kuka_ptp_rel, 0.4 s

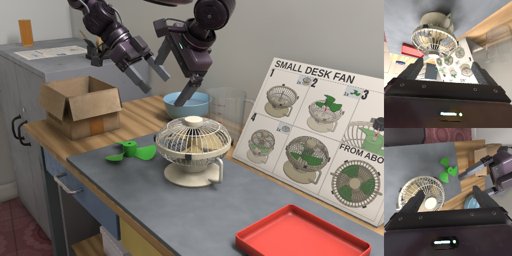R joints 72 36 -80 88 -69 19 134, 474 -25 260, -20 59 -78, -6 79 61, 110. L joints 87 60 -119 120 -15 -20 86, 487 96 227, 50 -50 -71, 71 71 0, 110. Torso joints 835. Base. Camera 141 -818 483, 41 84 -36, 90 -44 0

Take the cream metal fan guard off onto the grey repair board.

R: PTP_REL {A1 13.17, A2 -11.54, A3 -12.94, A4 -5.11, A5 -3.03, A6 -1.12, A7 -0.27}
L: PTP_REL {A1 -0.23, A2 -0.10, A3 -0.11, A4 -0.15, A5 0.32, A6 -0.06, A7 -0.21}
SET_torso({t1 1.8})
